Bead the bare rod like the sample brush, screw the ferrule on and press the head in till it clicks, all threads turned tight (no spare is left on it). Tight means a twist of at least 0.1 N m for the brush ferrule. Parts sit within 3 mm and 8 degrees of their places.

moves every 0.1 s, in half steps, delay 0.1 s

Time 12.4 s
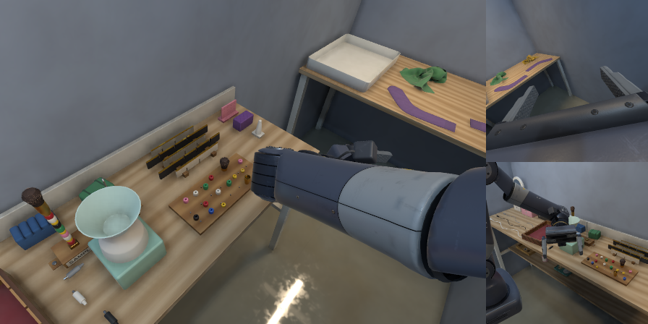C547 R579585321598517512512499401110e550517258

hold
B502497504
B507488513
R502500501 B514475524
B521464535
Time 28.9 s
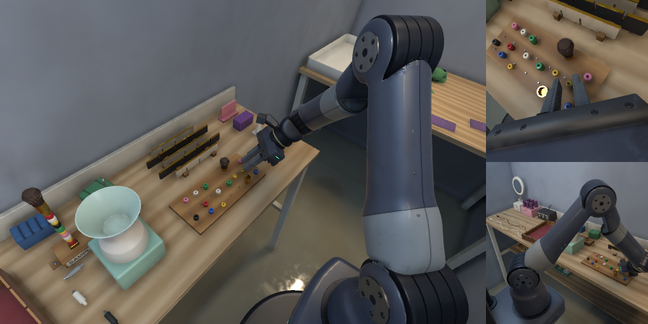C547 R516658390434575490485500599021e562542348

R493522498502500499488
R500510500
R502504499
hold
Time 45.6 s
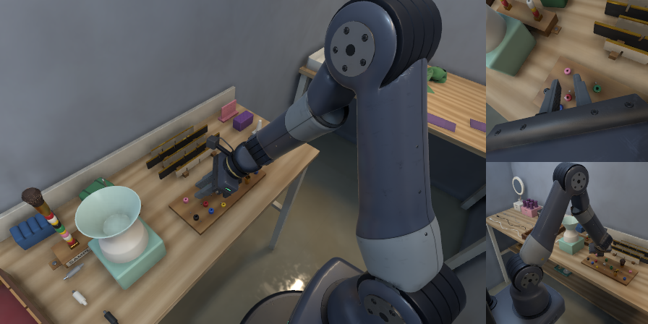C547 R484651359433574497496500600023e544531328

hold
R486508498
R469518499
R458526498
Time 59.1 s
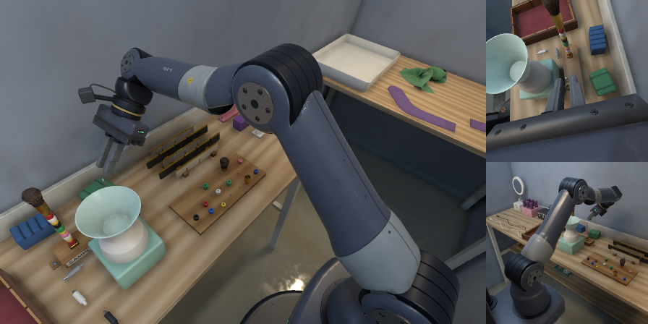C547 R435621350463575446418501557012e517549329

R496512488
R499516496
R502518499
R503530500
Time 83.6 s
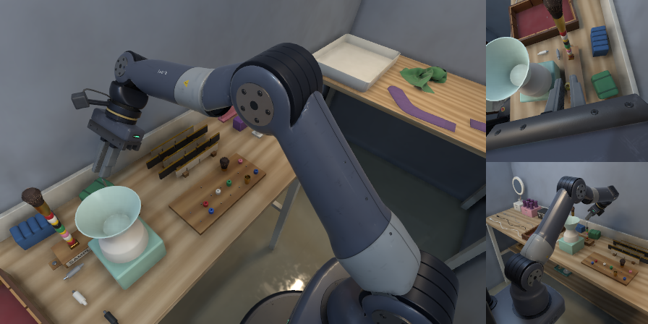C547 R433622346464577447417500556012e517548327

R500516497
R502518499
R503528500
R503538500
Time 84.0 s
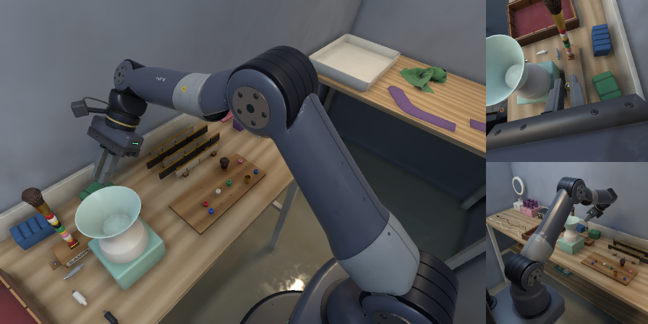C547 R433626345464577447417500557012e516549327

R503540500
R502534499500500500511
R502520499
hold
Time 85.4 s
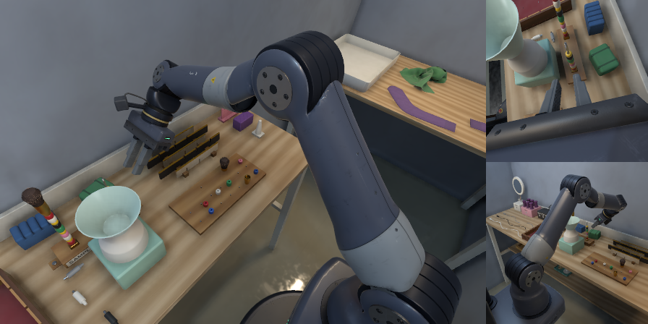C547 R449629358458576451424500565023e526545332

R600534526500524500500
R600538523500524500500
R601540522500524500500
R599540521499524498500
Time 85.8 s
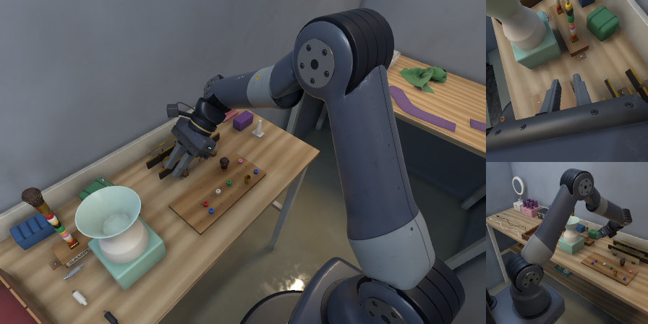C547 R471637363449576460438500578023e538538333

R599540521499524498500
R600540520500522500500
R595538519500522500500
R578530517502518499500
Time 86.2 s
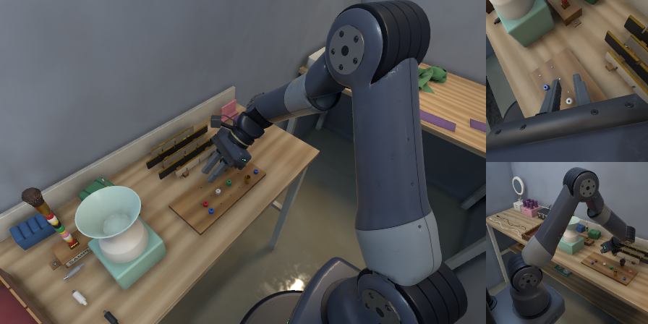C547 R493646368442575469453500588023e549536337

R557520514502514499500
R531510506
hold
hold
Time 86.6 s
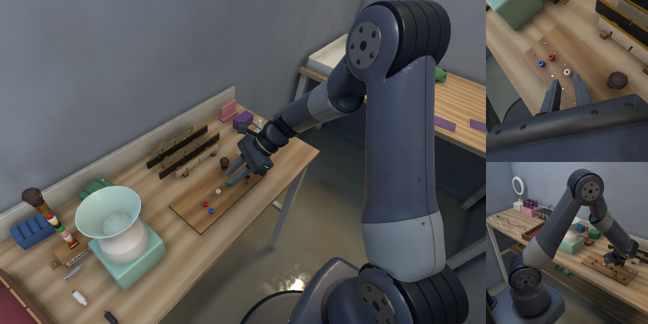C547 R505651371439575476463500593023e555536340

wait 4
R500500500
hold
hold
hold
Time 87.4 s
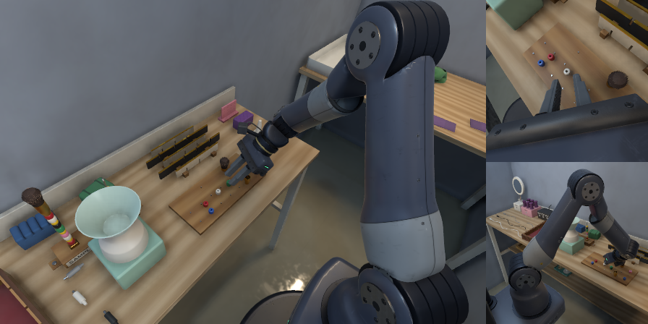C547 R505651371439576476463500593023e555536340

R478512489
R458526480
R457540478
R468542485
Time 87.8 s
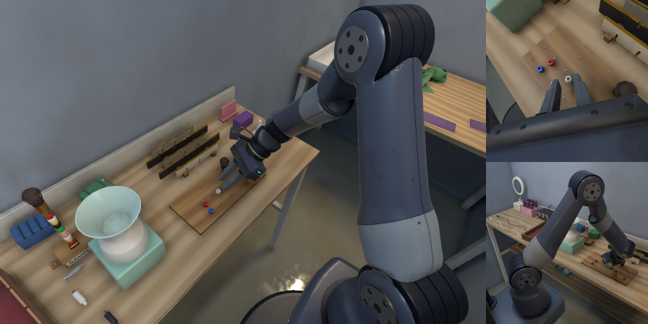C547 R499655368439576476463500593023e552537340

R484534492
R496522498500500500486
R501510502
R502504499
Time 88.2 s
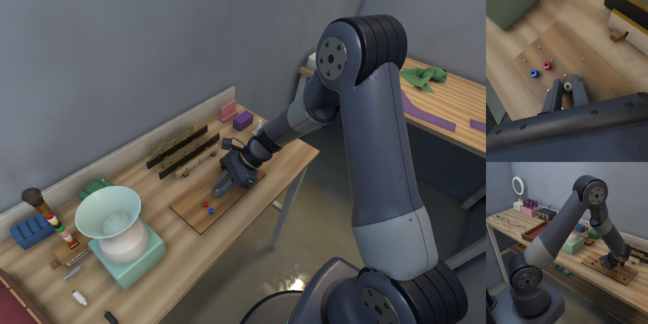C547 R496662367439576476463500593015e547542344

hold
hold
R500476497500500500494
R495448497500498500500
R474428490500490500500
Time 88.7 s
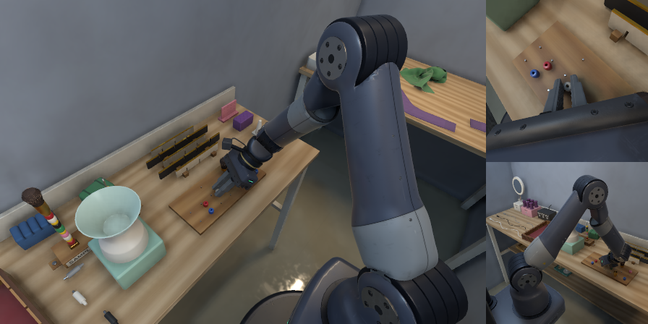C547 R496660367439575476463500593014e547541343

R451422483500484500500
R434426478500480500500
R425434476498480501500
R419442475498480501500
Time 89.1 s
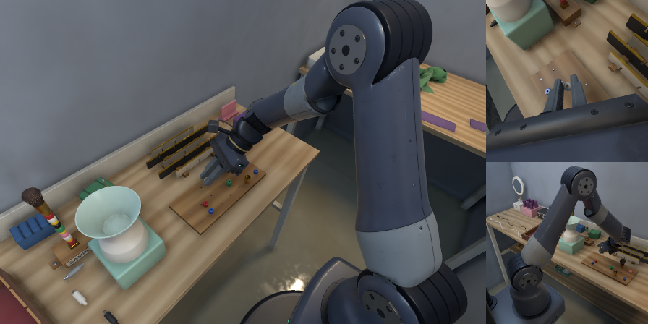C547 R486644364442576470453500588014e546534334

R416446475498480501500
R412448473500480500500
R412452473500480500500
R412456473500480503500
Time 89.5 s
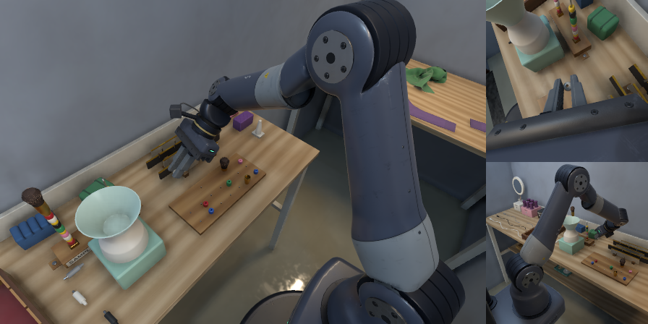C547 R467632359448576461440500580014e538534329

R409460472500482503500
R412464473498482501500
R412468473500482500500
R427478479501484502500
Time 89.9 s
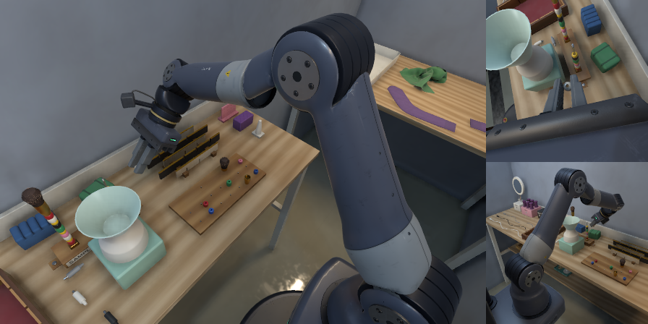C547 R447624353454576453429501570014e528540327

R449486484500490503500
R475492491498496501500
R495496497
hold
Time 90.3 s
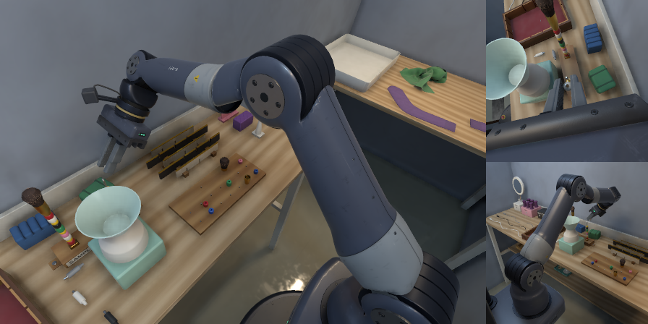C547 R435621350458576450423500564014e520546327

hold
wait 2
R504498502
hold
hold
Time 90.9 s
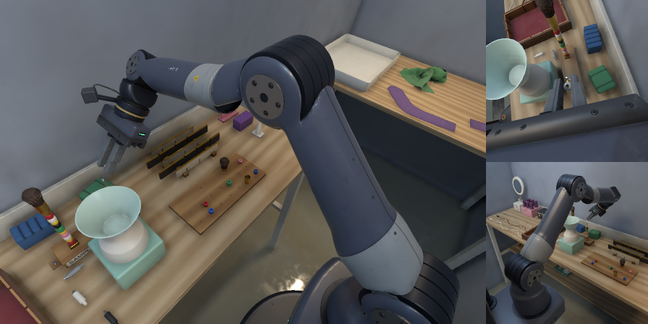C547 R435620350458576450423500564014e520546327

hold
R492502483
R485504471
R489508476
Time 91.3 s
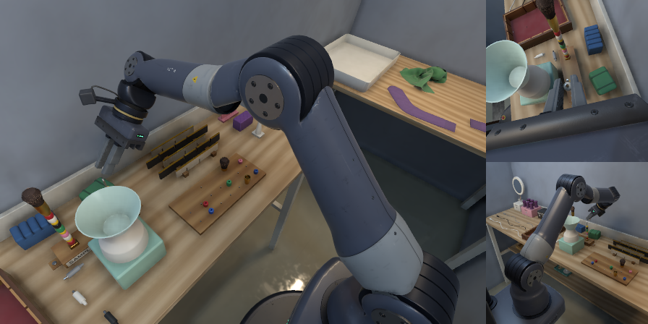C547 R434621348458576449423501564014e520546327

R496512488
R499512496
R500514497
R502520499
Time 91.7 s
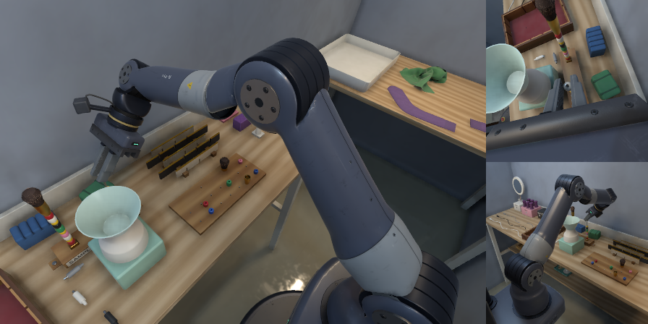C547 R432624345458576450423500564014e518546326

R503528500
R503532500
R503530500500500500510
R502518499501500502509
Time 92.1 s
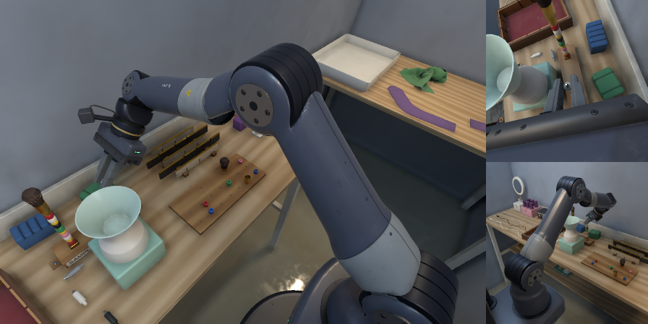C547 R432630345458576449423501564015e517548327

hold
hold
hold
hold
R515484516
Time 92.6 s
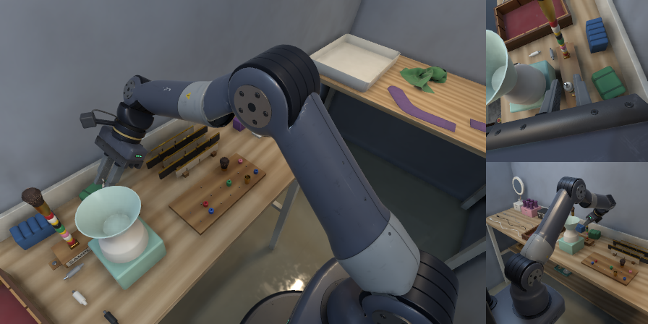C547 R432632345458576450423500564023e516549327

R532470534500502500500
R551470541500516500500
R568480541500532500500
R584500528500544500500
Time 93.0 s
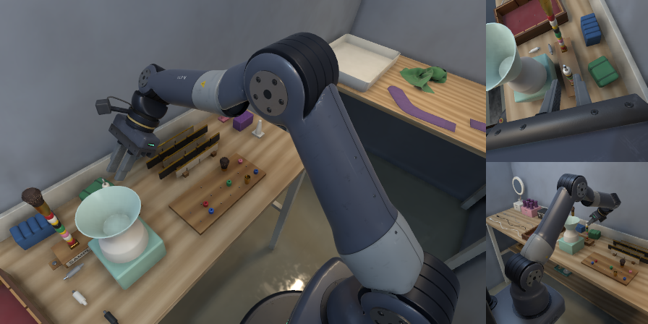C547 R440627352454576454429500570023e521545328

R591522515500550500500
R588534504499552498500
R590540500499552498500
R588542499500552500500
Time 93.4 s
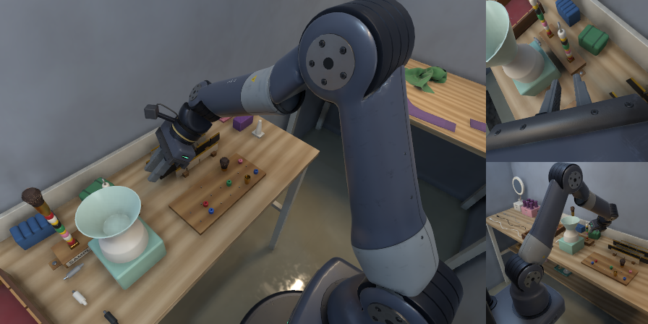C547 R457631355441575471456500590023e536532323

R587544497500552500500
R590546495500552497500
R590546495500552497500
R586544496500550500500
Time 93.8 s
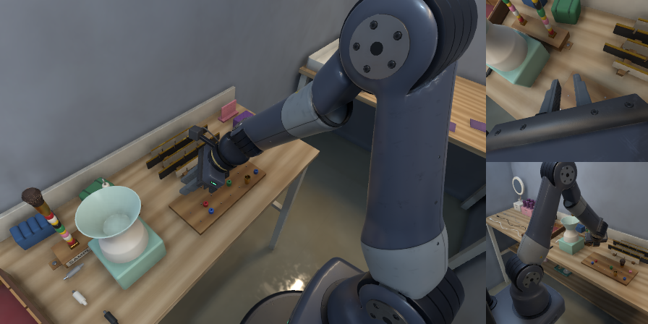C547 R478642354434575499499500600023e544526319

R583542498500546500500
R570532498499538498500
R556524499499530498500
R532514502502520499500
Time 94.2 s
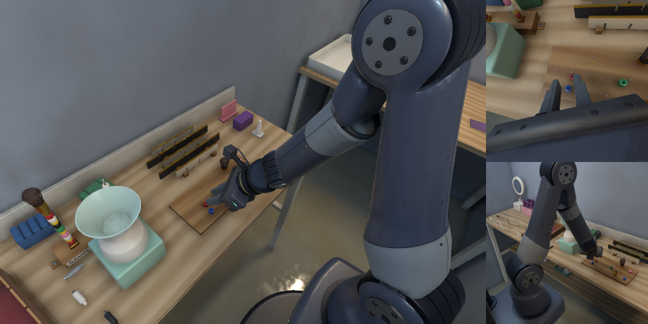C547 R495650354438576520531501595023e547525319

hold
hold
hold
R500498500
hold
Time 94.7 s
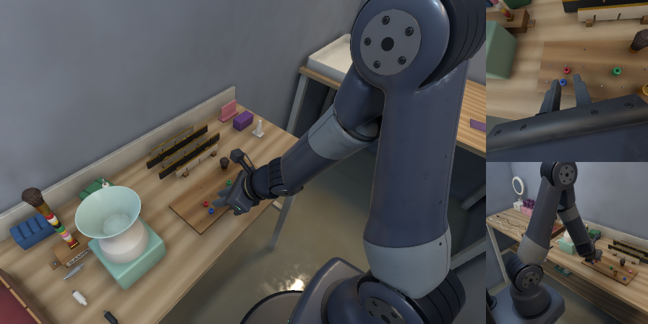C547 R498651354439576524536500593023e547525319

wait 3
R484508505
R467516510
R460526514
R458532515498500501500
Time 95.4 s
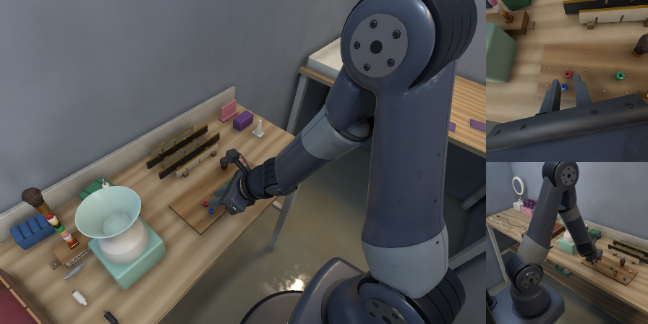C547 R494653355439576524536500593023e544527321

R472534512
R488528504
R498520501
R500514500500500500486
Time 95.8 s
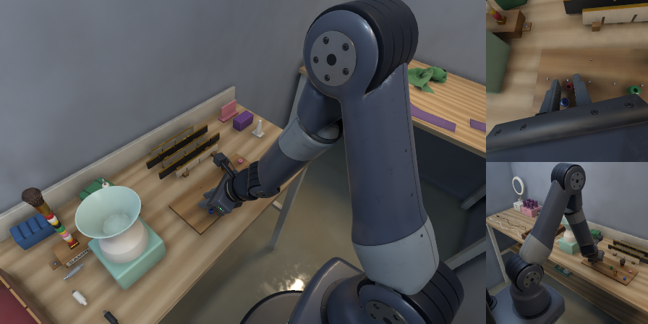C547 R488660357439576523536501593023e537533326

hold
R502502499
hold
hold
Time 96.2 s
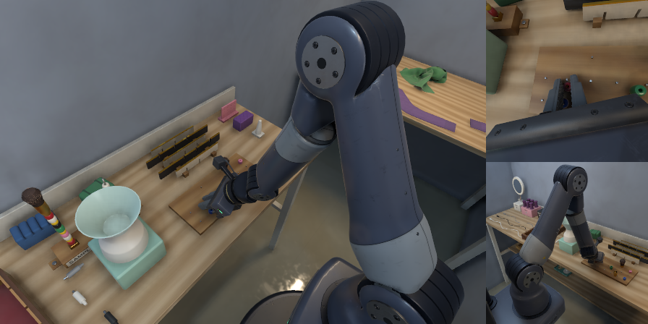C547 R487662357439576523536501593014e536535328

R503500500500500500494
R503500500500500500504
hold
R500500500
hold
R500486500500498500500
R499460498500496500500
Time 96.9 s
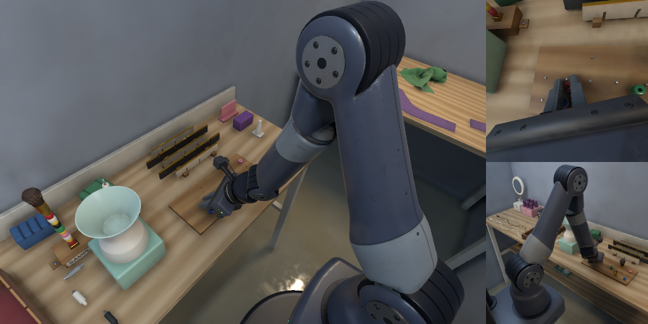C547 R488662357439576523536501593014e536535328

R488440497500488500500
R471436492501474502500
R460436491501466502500
R446436489500460500500
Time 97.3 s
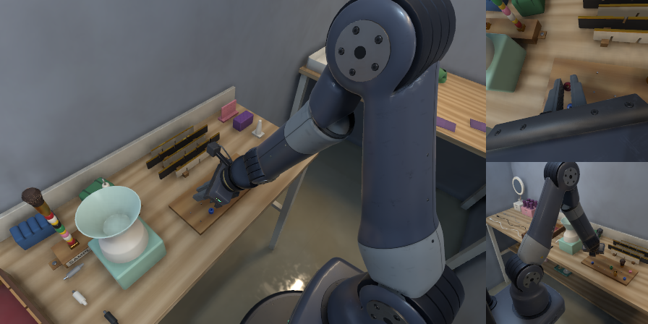C547 R483649357436575515523500597014e542528321

R429432488500454500500
R418434483500450500500
R415440483500450500500
R414444484500448500500
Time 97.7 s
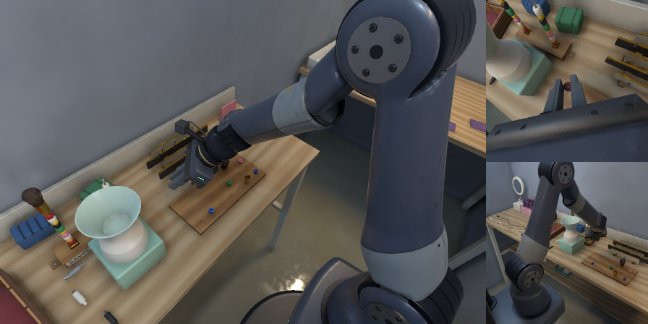C547 R467635354435576493489500599014e543526317

R411448484500448500500
R409452485500450500500
R409456485498452501500
R420466487500458503500
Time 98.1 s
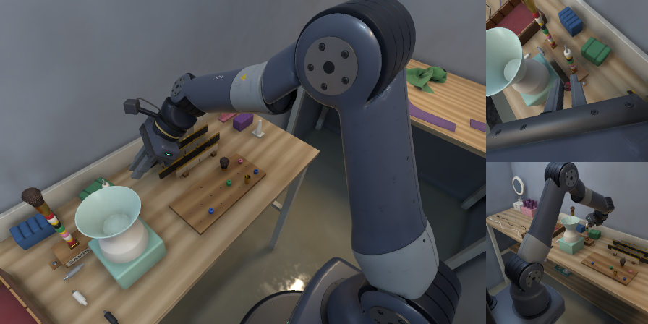C547 R447624351443576469452500588014e534531320

R439478490500468503500
R465486495500482503500
R488494497500494500500
hold
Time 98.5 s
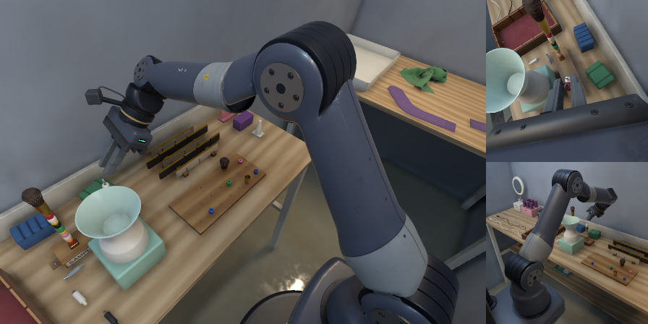C547 R435621349450576458435500576014e524540324

hold
hold
R503498500
hold
R504498499
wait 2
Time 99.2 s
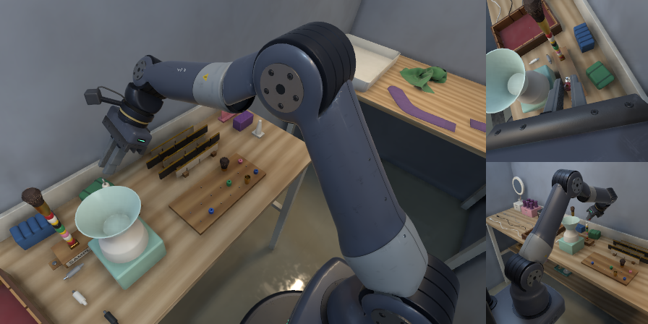C547 R436621349451576458435500576014e524540324

R490500487
R480504475
R483510478
R494514489
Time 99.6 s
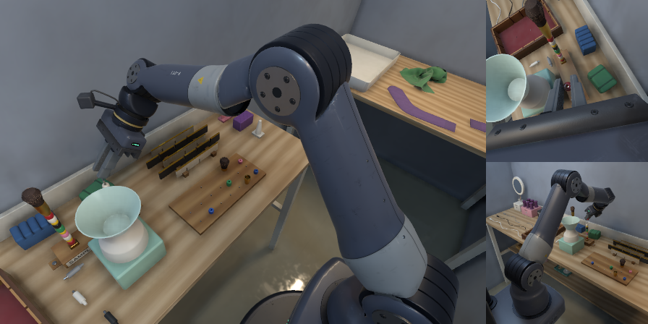C547 R433621346451576458435500576014e522541323

R502514499
R503516500
R503522500
R502524499500500500510
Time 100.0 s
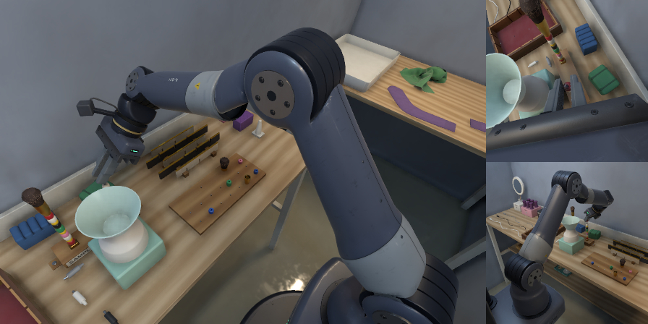C547 R432625346450576458435500576014e521542323

R502514499500500500509
hold
R503498500
hold
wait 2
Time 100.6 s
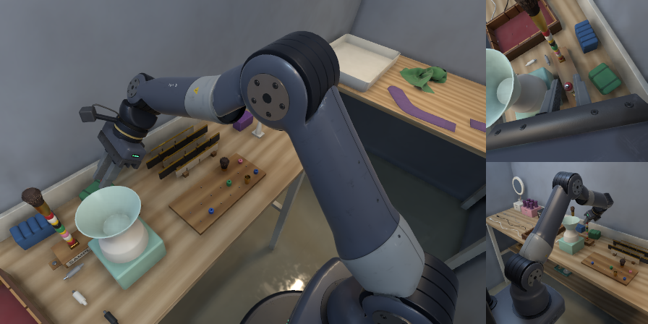C547 R432628346451576458435500576023e520543324

R520482515
R538468529500502503505
R546464535494516515500
R543472535489532524500
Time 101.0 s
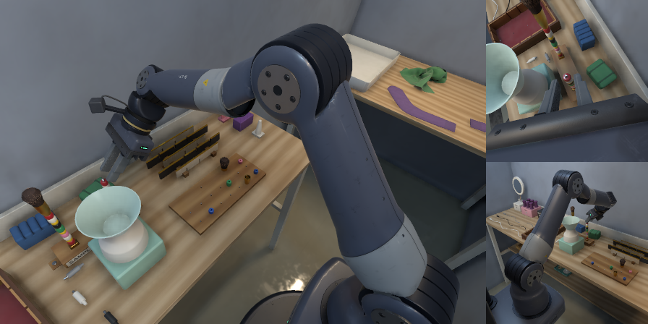C547 R437624350448574458437499578028e523541324

R545484534488544527500
R545496531490548523500
R546504530494552518500
R550508531496554514500
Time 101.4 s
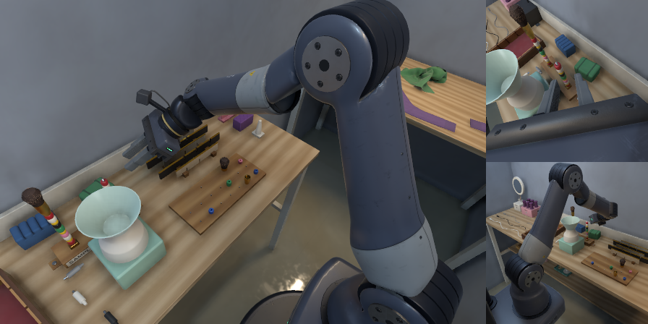C547 R446621357424560475467497594028e535533323

R556514532499556508500
R559518532501558502500
R565522533502558493500
R569524532503556488500
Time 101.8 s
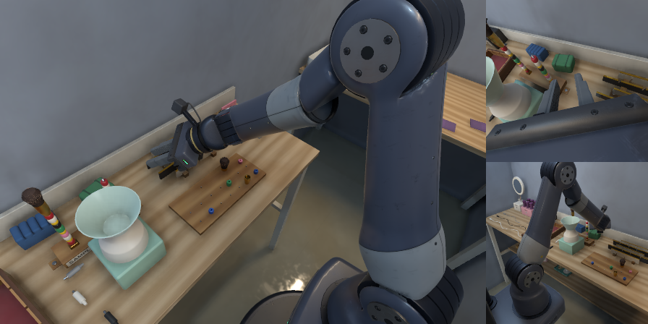C547 R459625364418556510509496599028e542527318

R570526531499554483500
R574528528495552478500
R574530526493550475500
R573530524489548476500
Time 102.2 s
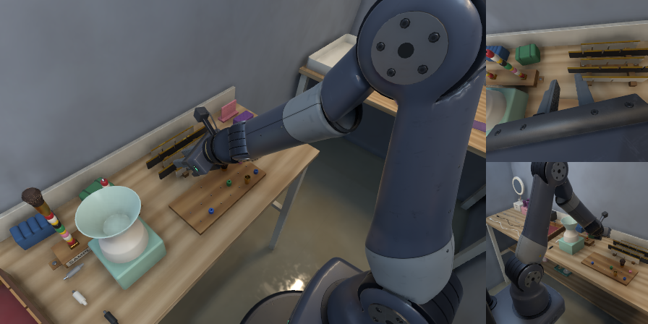C547 R475631371437567539547493588028e546523312

R562526520488542479500
R551520519494536482500
R548518515495534484500
R555520518492538481500
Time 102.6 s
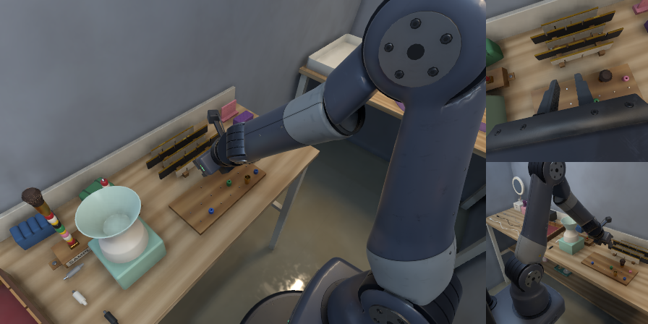C547 R487636374459578548568490573028e546522310

R566526519485544478500
R571528515478548479500
R568526512471546482500
R560526508464542487500
